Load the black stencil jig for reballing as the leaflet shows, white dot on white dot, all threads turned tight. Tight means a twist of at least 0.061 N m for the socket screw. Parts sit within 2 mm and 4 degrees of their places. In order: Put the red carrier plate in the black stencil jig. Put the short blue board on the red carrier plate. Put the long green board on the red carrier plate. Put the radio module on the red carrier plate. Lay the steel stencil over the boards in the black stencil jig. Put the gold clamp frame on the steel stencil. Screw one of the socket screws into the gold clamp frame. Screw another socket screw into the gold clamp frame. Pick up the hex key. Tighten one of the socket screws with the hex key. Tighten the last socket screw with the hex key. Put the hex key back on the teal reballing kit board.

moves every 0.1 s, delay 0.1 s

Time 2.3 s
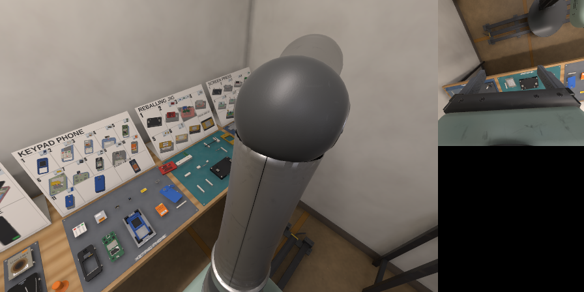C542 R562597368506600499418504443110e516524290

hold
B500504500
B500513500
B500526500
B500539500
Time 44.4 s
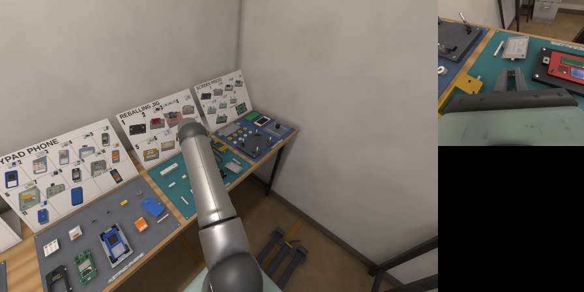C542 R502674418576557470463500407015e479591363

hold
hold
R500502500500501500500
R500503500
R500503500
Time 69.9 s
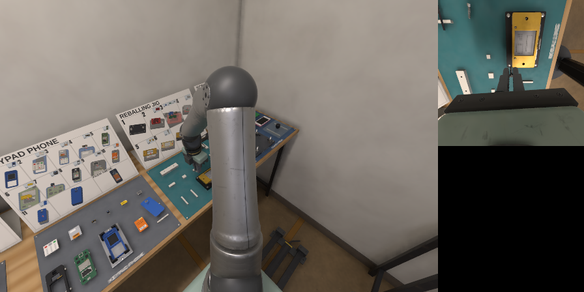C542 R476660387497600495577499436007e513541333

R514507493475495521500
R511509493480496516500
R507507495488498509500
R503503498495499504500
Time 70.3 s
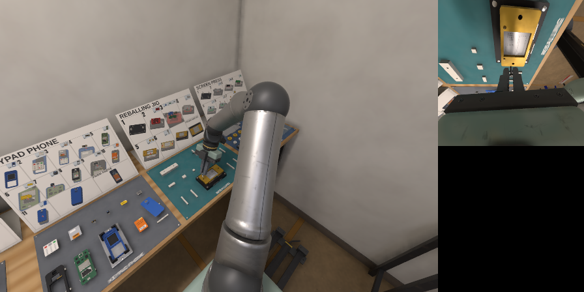C542 R482663384472588462581500441007e528553344

hold
hold
R500502501
R500504501
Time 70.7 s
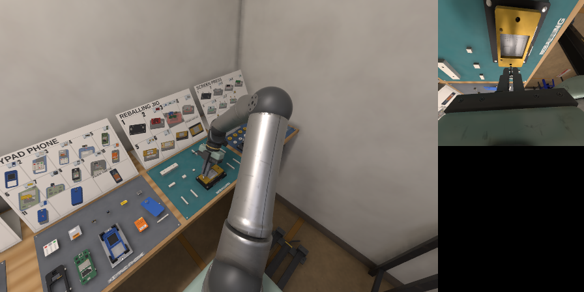C542 R482663384471587460581500441007e529554344

R500504500
R500503500
R500503500
R500504500
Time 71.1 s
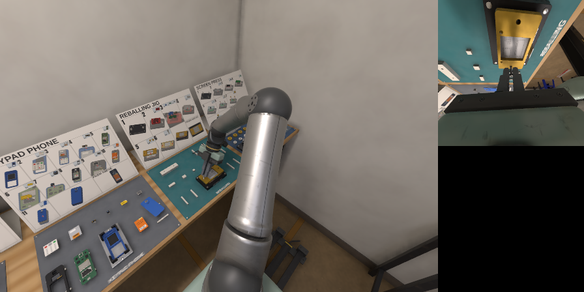C542 R482665384471587460581500441007e529555345

R500505500
R500505500
hold
hold
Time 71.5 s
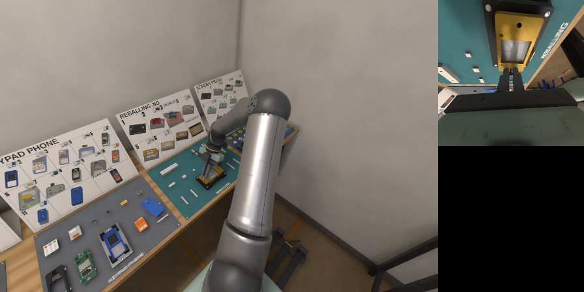C542 R482667384471587460581500441007e529556346

hold
R500501501509486495500
R499501502517472491500
R498500501521467491500
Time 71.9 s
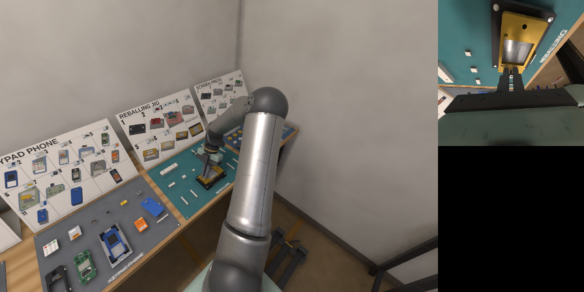C542 R482667384485593467592501460007e524553344

R499501502522467493500
R498501502522467497500
R498501501521472499500
R499502500513495499500
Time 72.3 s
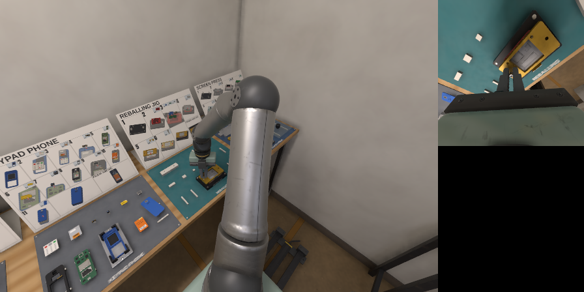C542 R481668385500600496600500508007e517544336

R501503500504521500500
R503503500500541500500
R504501500500553500500
R504501499500557499500
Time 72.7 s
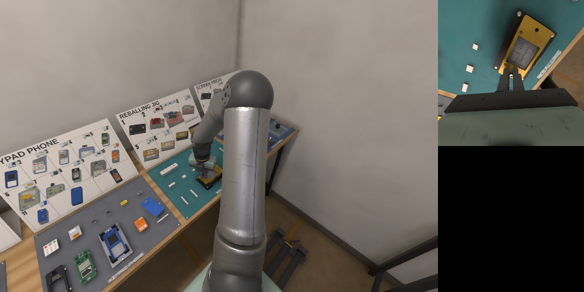C542 R482668384500600500589500455007e512541333

R503501498500557499500
R503501497500557500500
R502501497500558500500
R501501497500558499500
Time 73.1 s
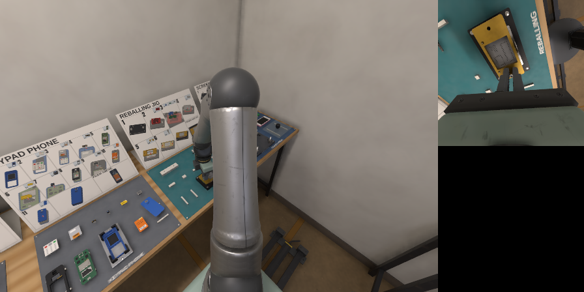C542 R483668383500600500522500402007e504539330

R500501497500557499500
R499501497500557500500
R498501497500557500500
R498501498500558500500
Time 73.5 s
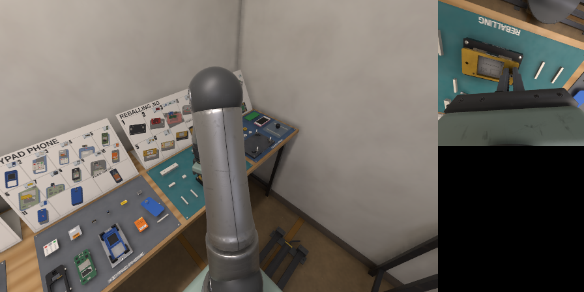C542 R483668381500600500439501421007e496538327

R497501499500558500500
R497501499500557500500
R496501500500557500500
R496501501500557500500
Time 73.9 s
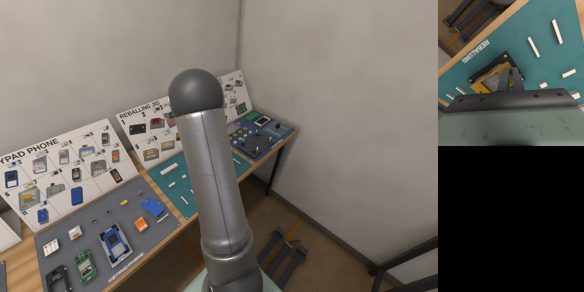C542 R481668380501600500400501497007e487539325

R497501502500557500500
R497501503500558500500
R497501504501558500500
R498501504501557500500
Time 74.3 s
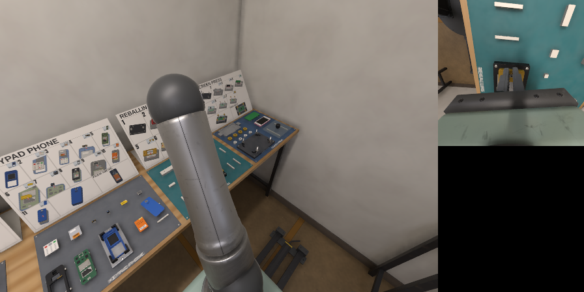C542 R480668381500600500434500575007e478540323

R499501505500557500500
R500501505500557500500
R501501505501557500500
R502501505501557500500
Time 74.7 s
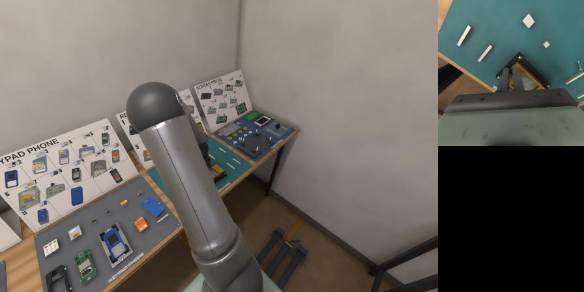C542 R479668383500600500516500599007e470544322

R502501505500557499500
R503501504500557499500
R503501503501553499500
R503500502501532500500
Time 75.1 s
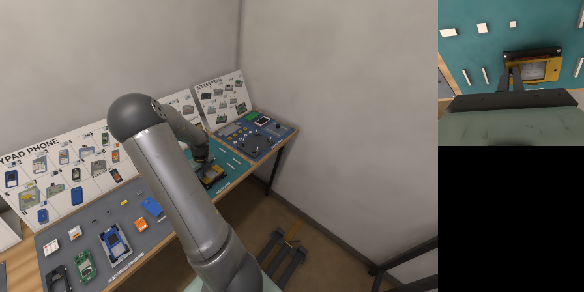C542 R480668384500600500585500552007e460548321

R501500501500511500500
hold
hold
R501501501500475500510
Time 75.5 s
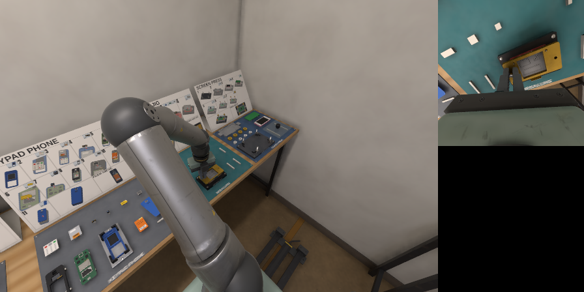C542 R480668384500600500590500543007e459549321

R501501501500452500506
R501500499500445500500
R502500497500444500500
R504500496500444500500
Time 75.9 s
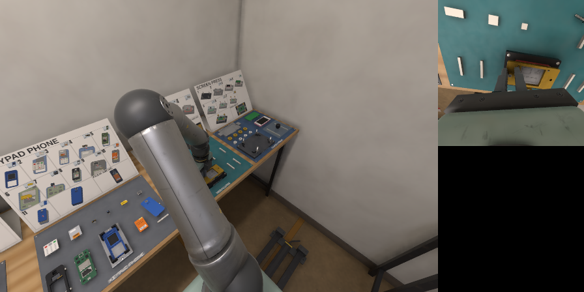C542 R480669384500600500533500594014e468545323

R503500497500444500500
R501500498500445500500
R500500499500445500500
R500500499500445500500
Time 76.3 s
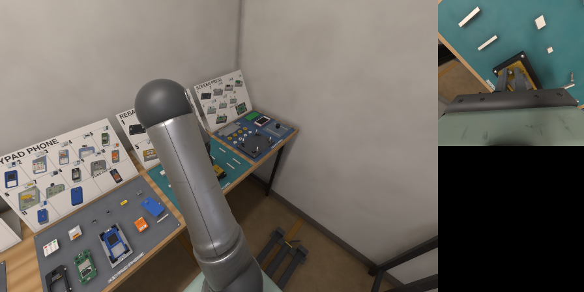C542 R481669383500600500450500586013e477541324

R500500499500445500500
R500500500500445500500
R500500500500445500500
R500500500500445500500
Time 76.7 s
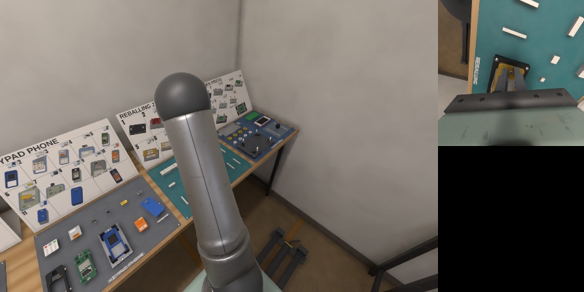C542 R481669383500600500402500519013e485540326

R500500500499445500500
R500500500499445500500
R500500500500446500500
R500500500500445500500
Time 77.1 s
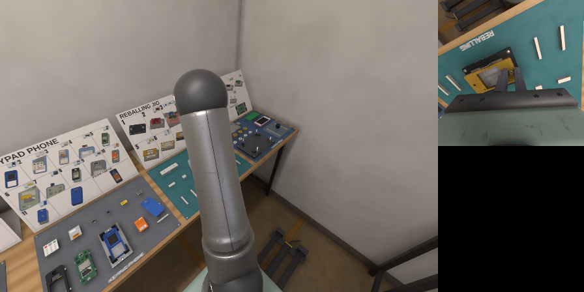C542 R481669383500600500421500439013e493539328

R500500500500445500500
R500500500500445500500
R500500500500445500500
R500500500500446500500
